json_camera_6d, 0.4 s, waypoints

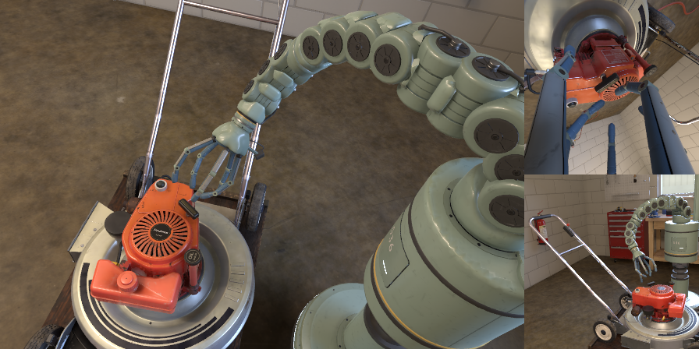R -167 38 975, -58 80 17, -41 -10 -91, 144, tips 0 -110 189, 19 -6 192, 37 51 191, -37 51 191, -19 -6 192. Camera 1512, 12 -64 -76
{"arm": {"position": [-0.167, 0.038, 0.975], "rotation": [0.706, 0.596, -0.382, -0.407, -0.100, -0.908], "gripper": 0.144, "thumb": [0.000, -0.110, 0.189], "index": [0.019, -0.006, 0.192], "middle": [0.037, 0.051, 0.191], "ring": [-0.037, 0.051, 0.191], "little": [-0.019, -0.006, 0.192]}}

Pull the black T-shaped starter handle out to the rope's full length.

{"arm": {"position": [-0.180, 0.082, 1.021], "rotation": [0.705, 0.598, -0.381, -0.407, -0.099, -0.908], "gripper": 0.144, "thumb": [0.000, -0.110, 0.190], "index": [0.020, -0.007, 0.191], "middle": [0.037, 0.051, 0.192], "ring": [-0.037, 0.051, 0.192], "little": [-0.020, -0.007, 0.191]}}
